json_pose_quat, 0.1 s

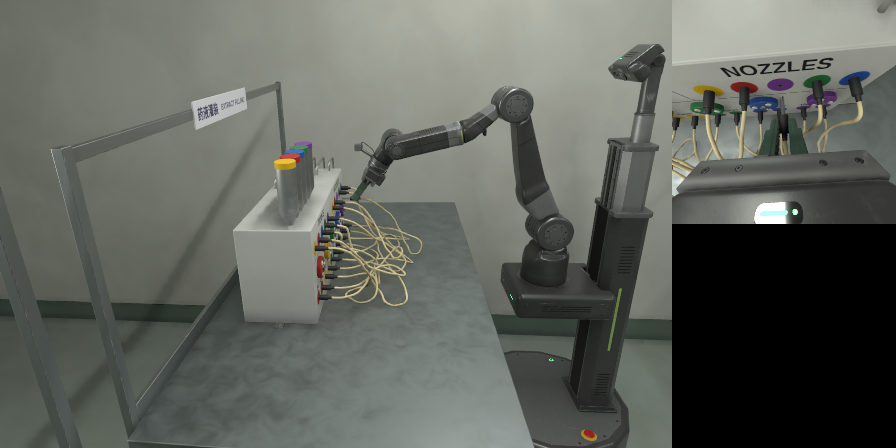R 692 -24 209, 57 -2 -82, -2 -100 1, 13. Base. Camera 566 1484 686, 12 -93 -36, -99 -11 -5
{"arm": {"position": [0.692, -0.024, 0.209], "rotation": [0.006, 0.954, -0.008, 0.300], "gripper": 0.013}, "base": [0.000, 0.000, 0.000]}

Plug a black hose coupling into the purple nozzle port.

{"arm": {"position": [0.703, -0.024, 0.212], "rotation": [0.006, 0.954, -0.008, 0.299], "gripper": 0.000}, "base": [0.000, 0.000, -0.001]}
